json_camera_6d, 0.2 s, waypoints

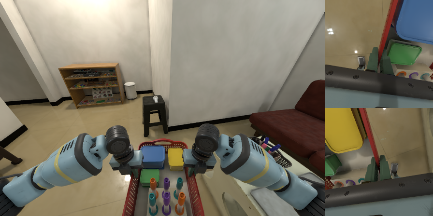R 125 276 457, -11 86 49, 99 10 4, 7. L -119 281 459, 13 86 50, 99 -12 -7, 7. Base. Head 0 30. Camera 709, 0 -87 -50
{"right": {"position": [0.125, 0.276, 0.457], "rotation": [0.011, -0.495, 0.869, 0.994, 0.099, 0.044], "gripper": 0.007}, "left": {"position": [-0.119, 0.281, 0.459], "rotation": [-0.002, -0.504, 0.864, 0.991, -0.116, -0.066], "gripper": 0.007}, "base": [0.000, 0.000, 0.000], "head": [0.001, 0.523]}

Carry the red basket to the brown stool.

{"right": {"position": [0.126, 0.275, 0.457], "rotation": [0.022, -0.495, 0.869, 0.996, 0.086, 0.024], "gripper": 0.000}, "left": {"position": [-0.120, 0.280, 0.458], "rotation": [-0.002, -0.501, 0.865, 0.994, -0.098, -0.054], "gripper": 0.000}, "base": [-0.004, 0.023, 0.125], "head": [0.001, 0.525]}
